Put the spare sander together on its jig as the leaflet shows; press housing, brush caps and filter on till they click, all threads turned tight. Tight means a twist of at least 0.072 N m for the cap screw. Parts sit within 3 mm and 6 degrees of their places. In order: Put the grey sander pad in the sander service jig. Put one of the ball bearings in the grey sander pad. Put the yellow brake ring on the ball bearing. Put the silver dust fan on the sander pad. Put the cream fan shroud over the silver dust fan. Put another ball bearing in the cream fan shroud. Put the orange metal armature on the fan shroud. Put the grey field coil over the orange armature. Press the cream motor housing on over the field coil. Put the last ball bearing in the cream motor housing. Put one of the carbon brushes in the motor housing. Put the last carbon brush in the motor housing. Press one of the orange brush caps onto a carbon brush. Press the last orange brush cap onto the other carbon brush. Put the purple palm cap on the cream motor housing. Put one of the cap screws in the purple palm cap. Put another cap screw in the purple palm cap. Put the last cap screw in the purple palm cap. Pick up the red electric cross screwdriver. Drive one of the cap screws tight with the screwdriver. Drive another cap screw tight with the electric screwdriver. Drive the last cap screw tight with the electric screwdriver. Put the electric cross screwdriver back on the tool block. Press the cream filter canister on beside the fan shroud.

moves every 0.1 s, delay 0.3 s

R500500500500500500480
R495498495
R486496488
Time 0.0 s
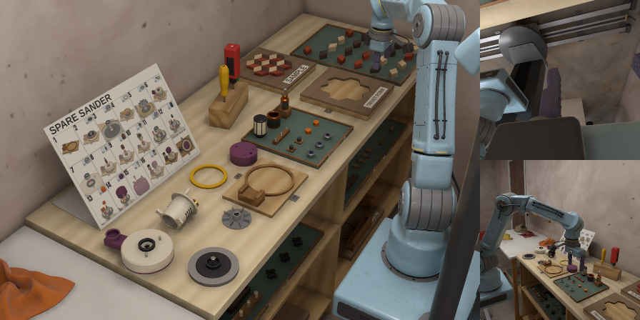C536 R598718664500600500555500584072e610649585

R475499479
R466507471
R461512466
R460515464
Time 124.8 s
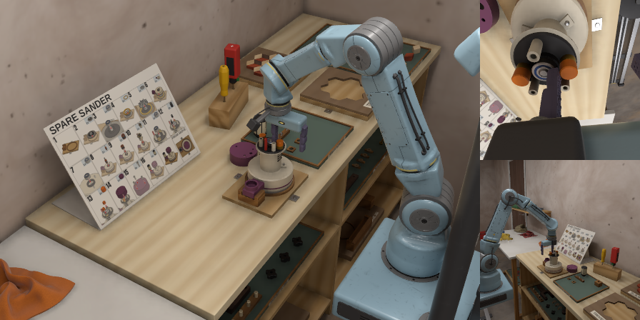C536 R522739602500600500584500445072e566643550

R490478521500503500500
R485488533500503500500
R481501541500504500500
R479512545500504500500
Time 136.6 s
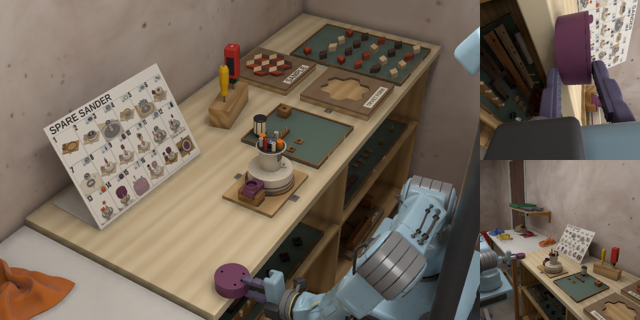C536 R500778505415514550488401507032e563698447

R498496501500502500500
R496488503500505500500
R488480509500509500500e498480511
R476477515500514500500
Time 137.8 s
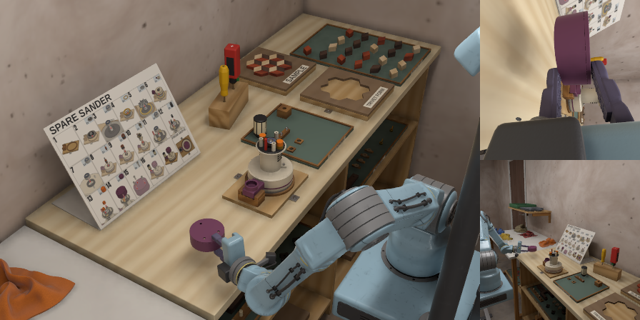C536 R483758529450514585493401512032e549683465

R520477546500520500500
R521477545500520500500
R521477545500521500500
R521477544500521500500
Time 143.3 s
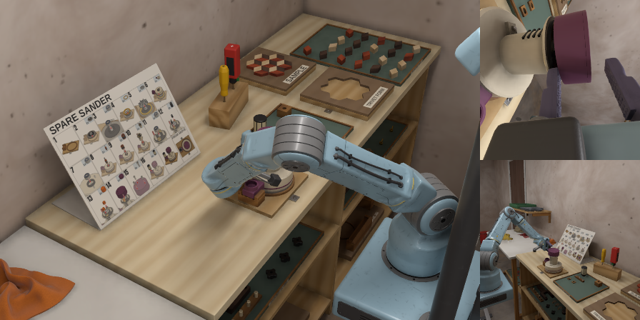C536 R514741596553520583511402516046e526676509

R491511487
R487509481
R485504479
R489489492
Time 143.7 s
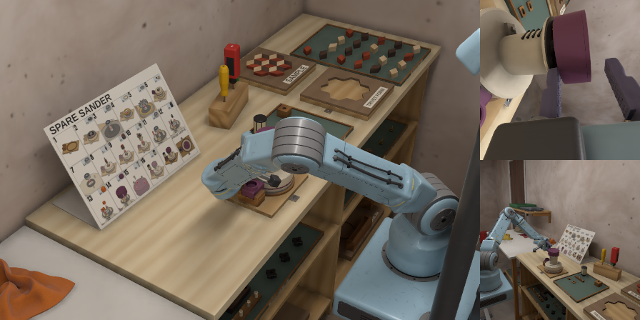C536 R513742595553518583511402515046e526677508

R489484508498500501500
R489482522495500503500
R490479535487500508500
R491481542480500513500
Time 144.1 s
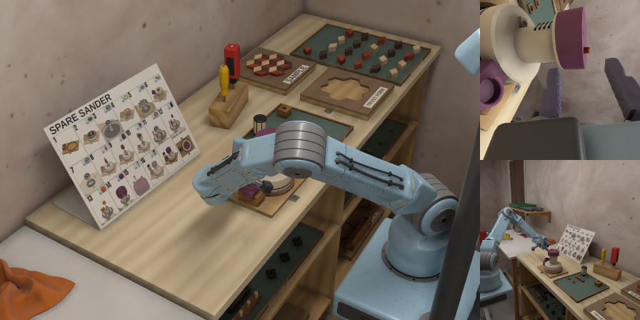C536 R507740591552521582511402518046e527676507

R495487547478500514500
R500495548478500514500
R506505548477500515500
R513513546477500515500
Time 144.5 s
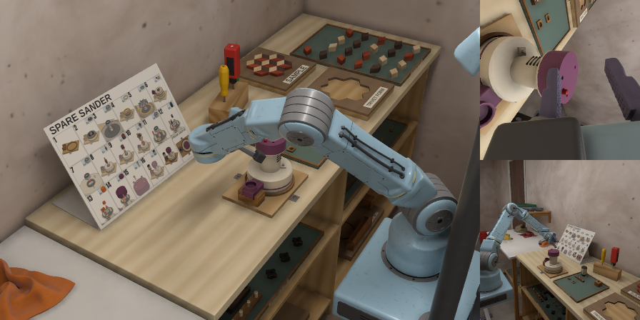C536 R503732608547549573526413541046e533665526

R518521541478500515500
R520526537478500515500e520495550
R521527534478500514500e519500548
R521527531479500514500e516504546
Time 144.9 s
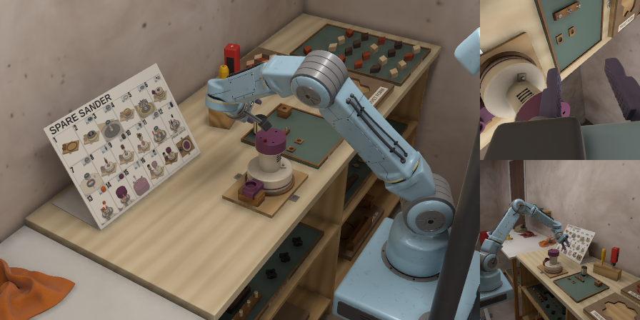C536 R508737627533579551543439566046e541658549

R522528532478500514500e514509546
R523528533478500514500e514515550
R524528535480500513500e518519553
R525527535484500511500
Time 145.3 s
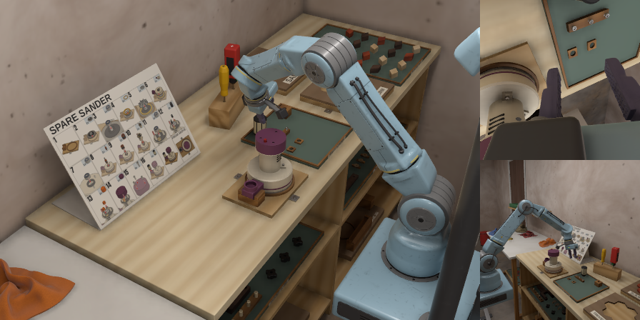C536 R518749642515596523553473581046e548660570

R525526536491500506500
R523524534
R516522523
R510520514
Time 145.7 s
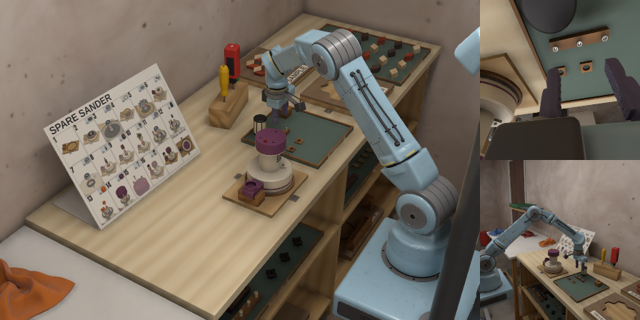C536 R528760657501600500555499584046e556669591

R504512505
hold
R500500500
hold
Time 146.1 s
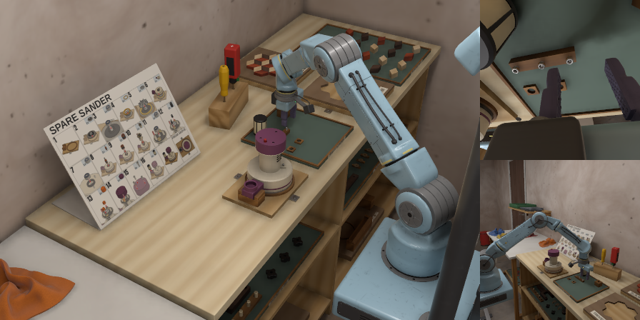C536 R533768664500600500554500584046e557675598

R500502501500501500475
R501509502
R502515503
R502512503
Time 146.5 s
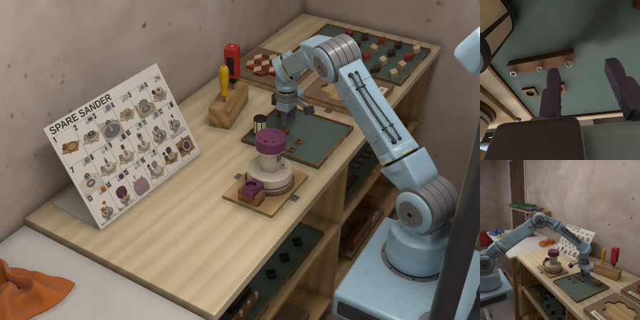C536 R533768665500600500555500583044e557675598

R502504502
R501500501
hold
hold
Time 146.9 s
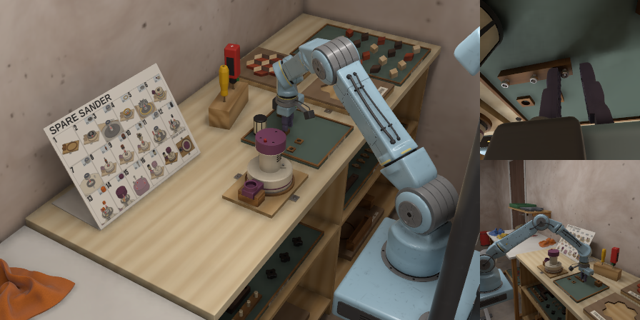C536 R534772666500600500555500583021e557678600

R500500500500499501479
hold
R500500500500500500500
hold
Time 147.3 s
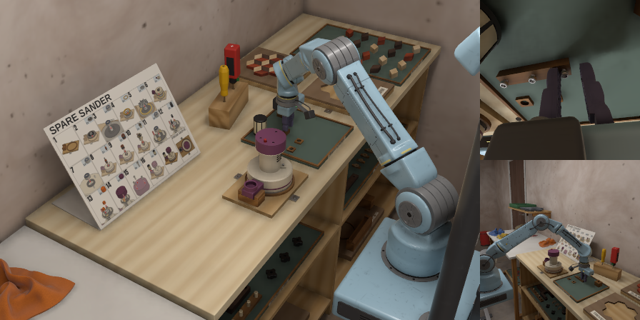C536 R534772666500600500555500584020e557678600

hold
hold
hold
R500494500
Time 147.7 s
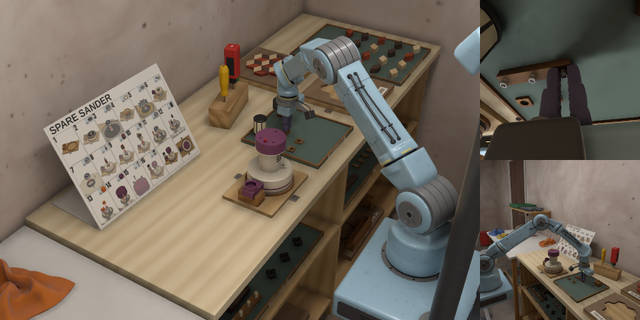C536 R534772666500600500555500584008e557678600

R500485500
R499471497
R498460491
R496456482
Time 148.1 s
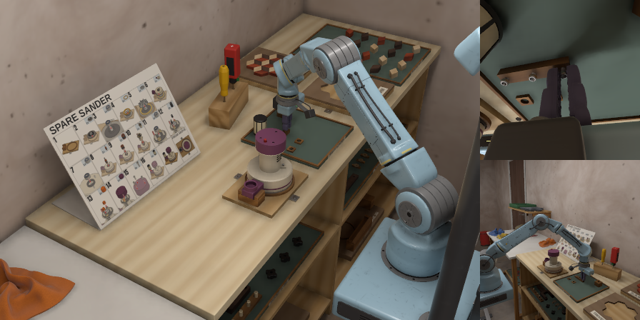C536 R534769666500600500555500584008e557676599

R495457473
R493462465
R492469459
R491474455
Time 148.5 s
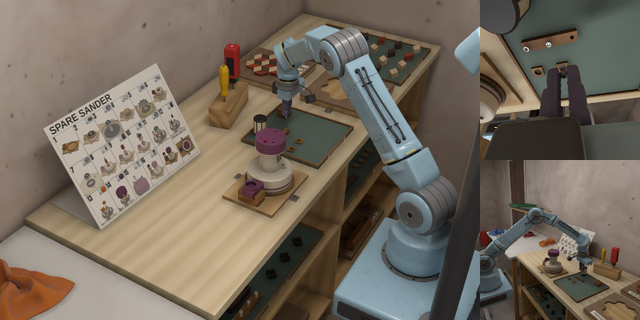C536 R532751658500600500555500584008e560665590

R490476453
R490478452
R490479452
R490480452
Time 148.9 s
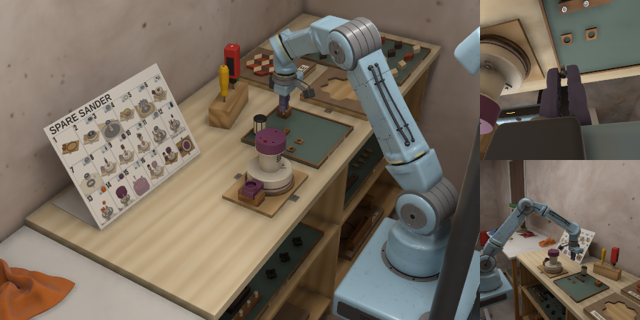C536 R528739639499600501555500584008e563653574

R489482451
R491491459
R494501471
R496505483
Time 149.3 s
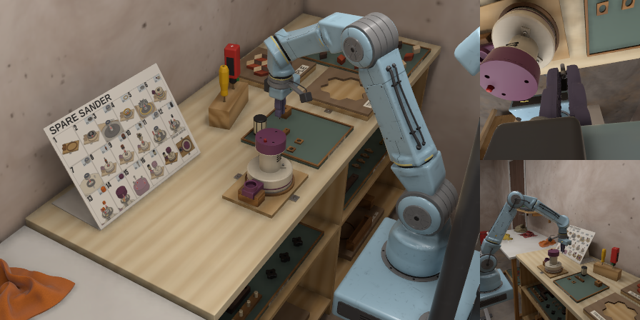C536 R524730618500600501555500584008e569644559

R498503494
R500501499
hold
hold
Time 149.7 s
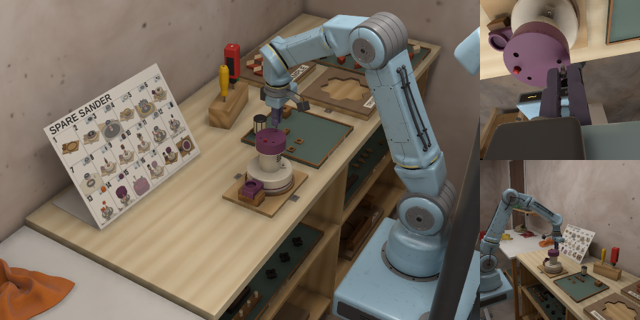C536 R522731610500600500555500584008e570643555

R500500499501500499500
R499500498502500497500
R499500498503500496500
R499501498503500496500
R500501498502500497500
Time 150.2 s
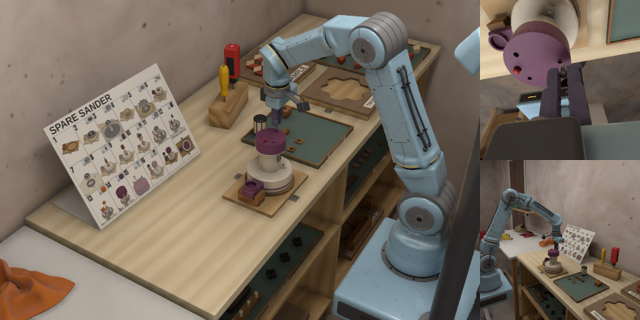C536 R522731610501600501555499584008e570643554

hold
hold
hold
R500501500501500501500
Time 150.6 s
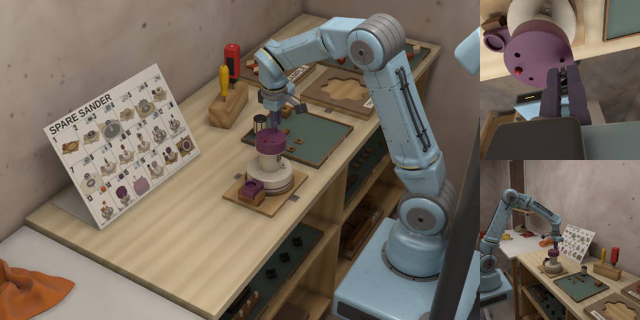C536 R522731609506600505555493583008e568643553

R500502500
R500503500
R500504500
R500505500
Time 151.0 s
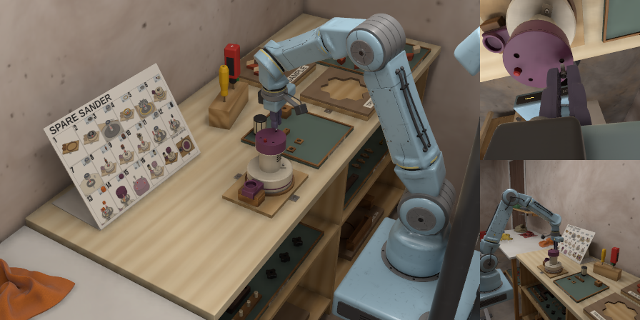C536 R522731609505600505555493583008e569643553

R500504500
R500504500
R500505500
R500505500
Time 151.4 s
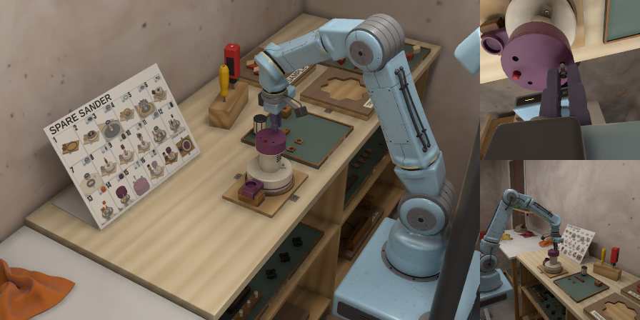C536 R522733609505600505555493583008e568643554

R500505500
R500504500
hold
R500501500
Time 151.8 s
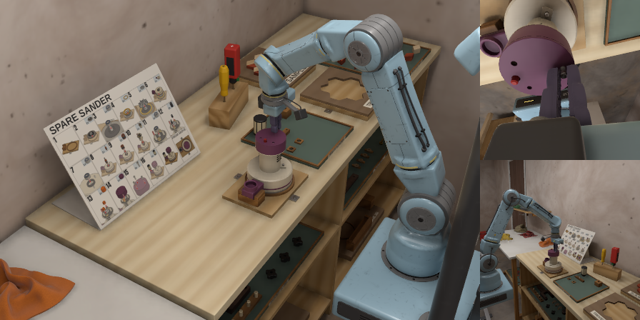C536 R522735609505600506555493583008e567643554

hold
hold
R500501500500500500513
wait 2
R500500500
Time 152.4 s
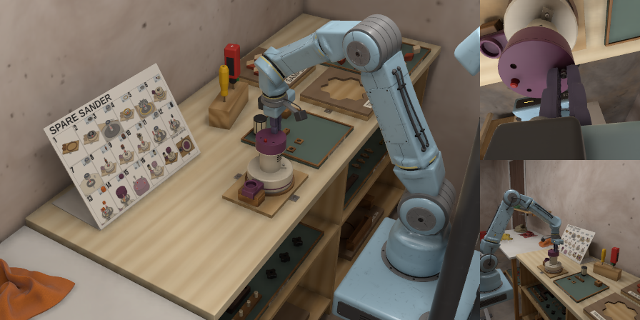C536 R522736609505600505555493583008e567644554

hold
R500500499
R500498499
R500489500
R500482503
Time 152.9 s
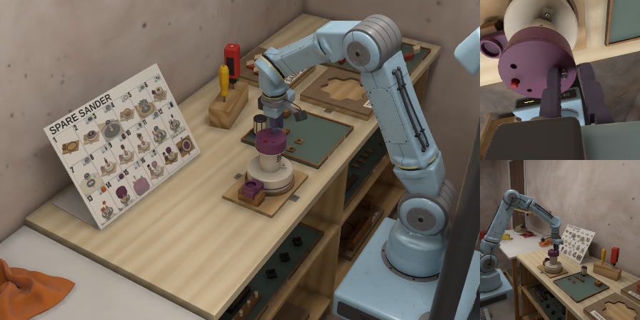C536 R522736609505600505555493583021e567644554

R502486513
R503495525499500501500
R505507537e487511519
R506517542499500501500
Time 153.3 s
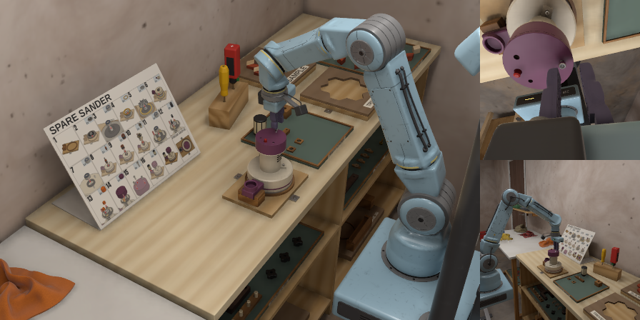C536 R522730611505600506555493583021e568643554

R505523544499500501500
R506524544499500501500
R506525543499500501500
R506527542499500502500
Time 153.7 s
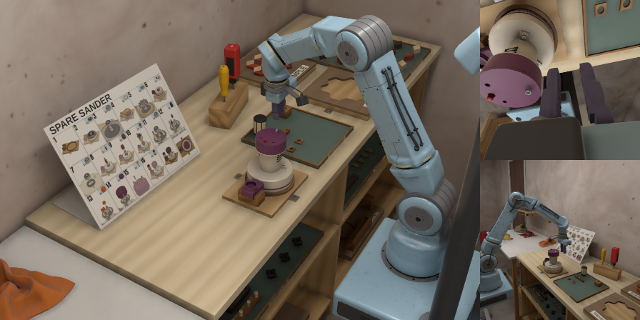C536 R524736628504600503555495583021e562649565

R506530539499500502500
R505533536
R503537530499500501500
R503538523
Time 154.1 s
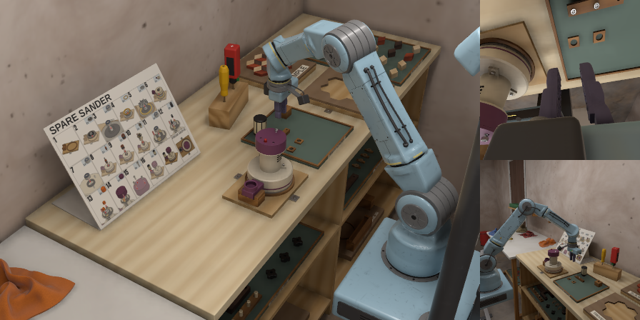C536 R527748646502600501555498584021e558659581

R502534514500501501500
R500526506500500501500
R500513501500500501500
R500504500
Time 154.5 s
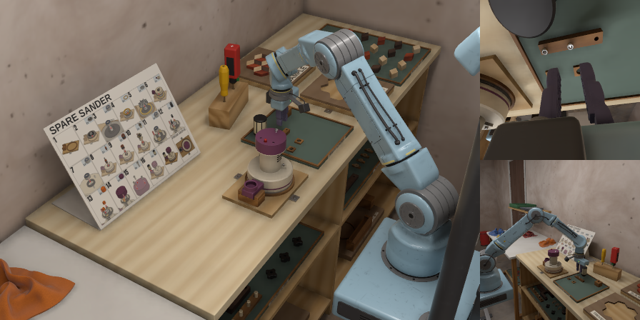C536 R529764657501600500555500584021e556670592

hold
hold
R500505501
R501509502
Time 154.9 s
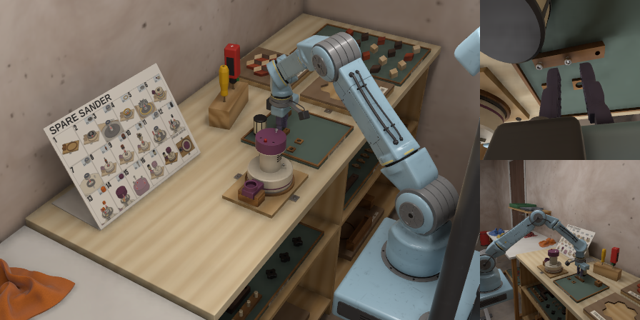C536 R529767657500600500555500584021e555672594

R500511503
R500510502
R501507502
R502503502
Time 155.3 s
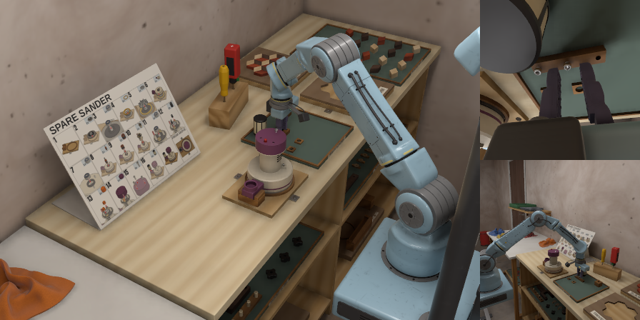C536 R529770658500600500555500584021e555674595

hold
hold
hold
R500500500
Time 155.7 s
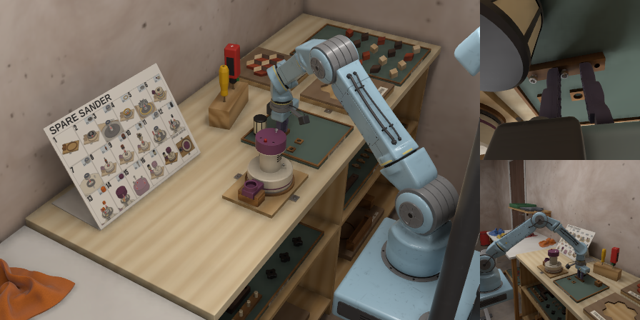C536 R529772658500600500555500584021e555675596

R500500500500500500479
hold
hold
hold
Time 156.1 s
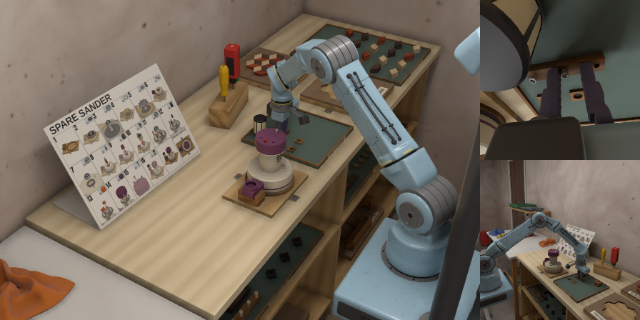C536 R529772658500600500555500584019e555675596

hold
hold
R500495500
R500485500
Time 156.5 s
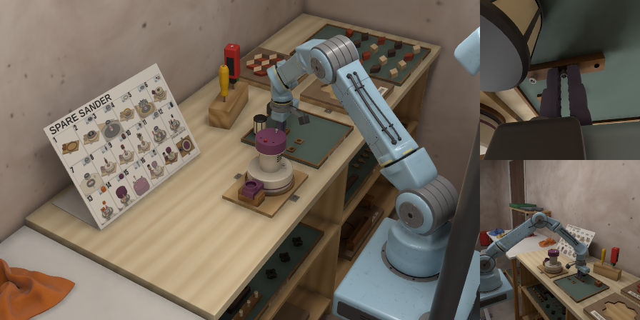C536 R529772658500600500555500584008e555675596

R499471497
R497459492
R495452483
R492454473
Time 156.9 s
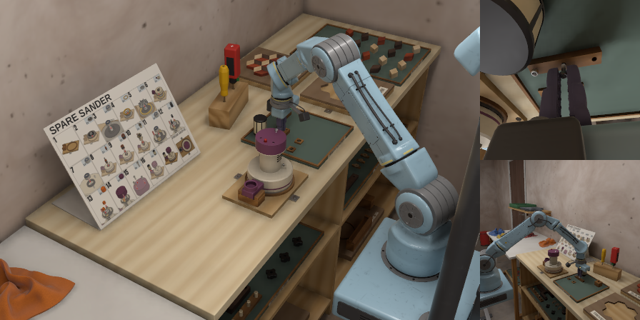C536 R529766658500600500555500583008e556672594

R489460465
R486467458
R485472453
R485476452
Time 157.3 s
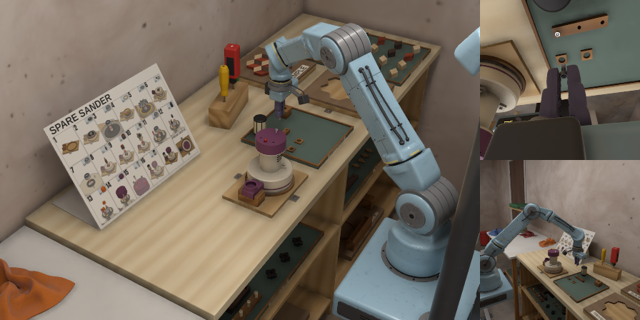C536 R526746647500600500555500583008e559659582

R485477451
R484477451
R484480451
R484484450
